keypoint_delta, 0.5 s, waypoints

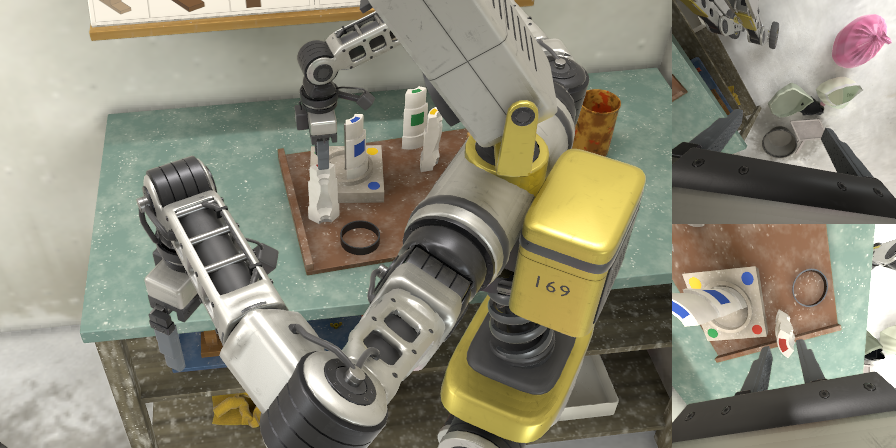R -49 1036 1257, 0 100 1, 14 1 -99, 35. L -170 782 643, 0 100 0, -49 0 -87, 110. Base. Camera 1216, -1 70 72, 100 2 0

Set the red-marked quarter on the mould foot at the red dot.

R499525501501500498501499498 B500500500
